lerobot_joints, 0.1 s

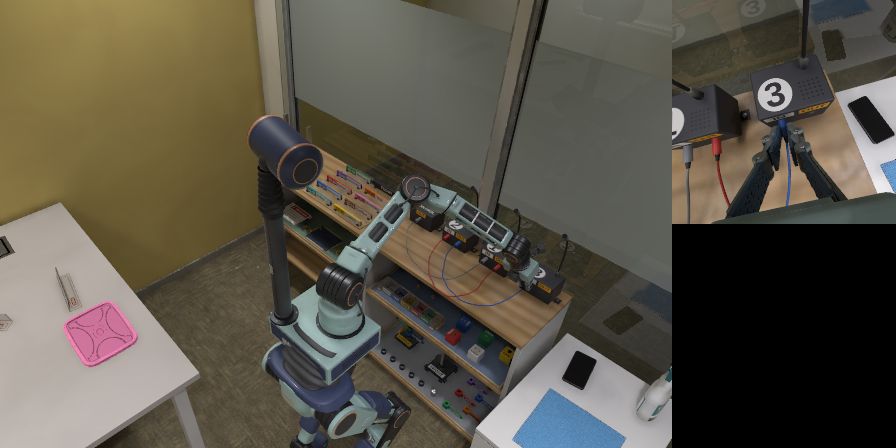R joints -9 61 -64 92 -88 -58 -83, 629 -287 62, 49 -3 -87, -5 -100 1, 13. Torso joints 258. Base. Camera -690 -747 1351, 53 56 -63, 72 -69 -1
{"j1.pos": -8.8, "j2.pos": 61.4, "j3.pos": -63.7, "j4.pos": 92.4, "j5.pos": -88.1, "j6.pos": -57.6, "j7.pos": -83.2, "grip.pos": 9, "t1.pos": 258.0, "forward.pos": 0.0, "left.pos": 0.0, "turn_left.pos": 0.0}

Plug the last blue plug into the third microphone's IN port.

{"j1.pos": -8.6, "j2.pos": 61.5, "j3.pos": -62.8, "j4.pos": 91.9, "j5.pos": -85.9, "j6.pos": -56.9, "j7.pos": -84.4, "grip.pos": 0, "t1.pos": 258.0, "forward.pos": 0.2, "left.pos": 0.0, "turn_left.pos": 0.0}
